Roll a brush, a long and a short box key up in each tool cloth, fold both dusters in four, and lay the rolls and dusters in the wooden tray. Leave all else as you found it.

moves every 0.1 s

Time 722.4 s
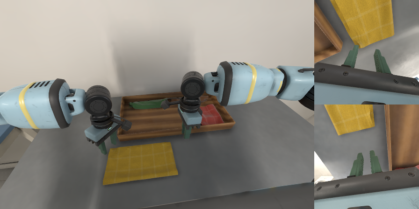C545 R531607314503598478487522597018e601538303 L453612302493598481454480414040e390543279 E493545

R517494496504500500500 L500501493504517498500
R517494497504500500500 L500501494504517497500e495496496
R517494497504500500500 L500501494505517497500
R518495496504500501500 L500501494505517498500
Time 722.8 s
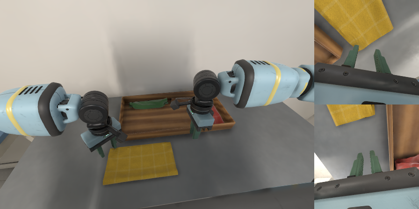C545 R538604313503599485487516598018e609537298 L453612299492599490432487427040e388542277 E493545

R520496495504500501500 L501502493503517497500
R521496496503500500500 L502503492502517496500
R522496496503500500500 L501504492502518496500
R523497495504500500500 L501504493501518496500
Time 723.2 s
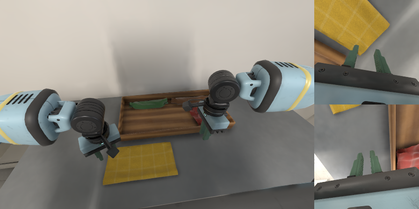C545 R547602311502599490487510599018e619536291 L454613296495600496415494448040e385543275 E493545

R523498495504500500500e521497480 L501505493501517496500
R523498495504500500500 L501505493502517496500
R523497496504500501500 L501506494502517496500
R522497496504500501500 L501505494502516496500
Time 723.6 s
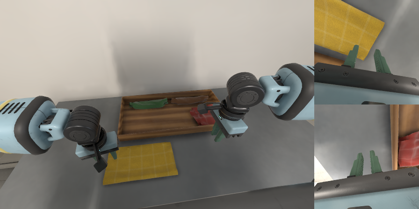C545 R558601309501600496487504599018e628536282 L454616293501600499404500472040e382545272 E493545

R518498496503500500500 L501504495501513497500
R513499497502500500500 L500503495501510498500
R506500499 L500502498
L500501500500501499500
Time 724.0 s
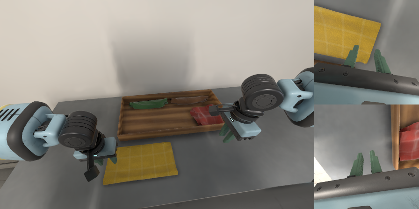C545 R563601308500600500487500599018e633538276 L454617292504600501401504487040e380547270 E493545

R500500500
hold
hold
L500504500e501499501
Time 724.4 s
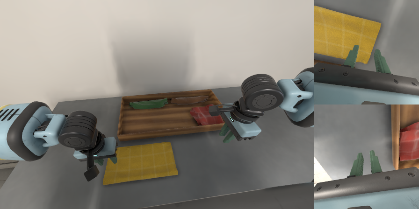C545 R563601307500600500487500599018e633538276 L454617292504600501401505487040e380547270 E493545

L499509500e503500502
L499513500e501505501
L499516500500501500500
L499515500
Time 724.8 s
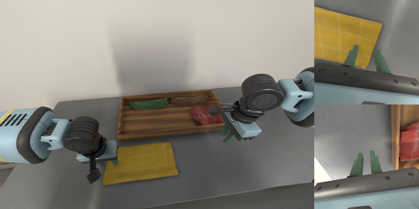C545 R563601307500600500487500599018e633538276 L454623291504600500401504487040e380548270 E493545

L499511500
hold
L500502499
hold
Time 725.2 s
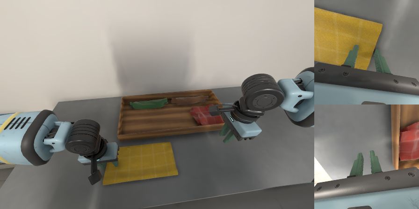C545 R563600307500600500487500599018e633538276 L454625291504600500401504487040e381550270 E493545

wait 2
L500501500
L500503500
L500504500
L500504500
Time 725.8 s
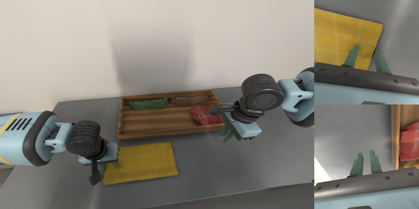C545 R563601307500600500487500599018e633538276 L454626291504600500401504488040e381551270 E493545

L500504500
L500504500
hold
hold
hold
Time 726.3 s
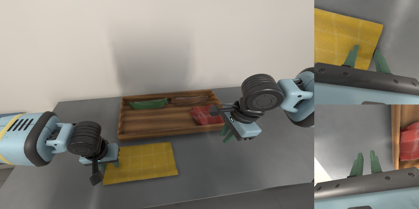C545 R563601307500600500487500599018e633538276 L454627291504600501401504488040e381551271 E493545

L500504500500500500495
hold
L500503500499500500495
hold
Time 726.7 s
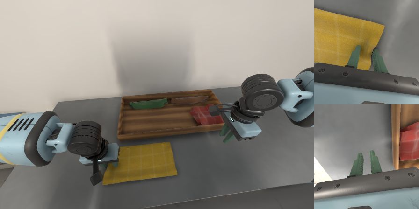C545 R563601307500600500487500599018e633538276 L454627291504600500401504488031e381551271 E493545

L499503500500500500495
hold
L498504500500499501495
hold
